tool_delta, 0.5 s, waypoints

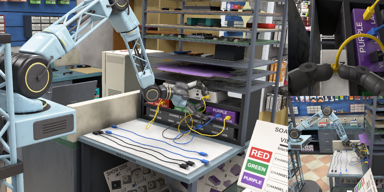R 309 372 1622, 97 12 22, -12 99 -2, 7, tips 0 -17 157, 30 96 176, 0 13 159, -30 96 176. Base. Camera 579, 1 23 97, 100 -3 0

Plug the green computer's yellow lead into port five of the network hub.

R499499501500500500511t500496501i500528481m500506501r500532478 B500500500
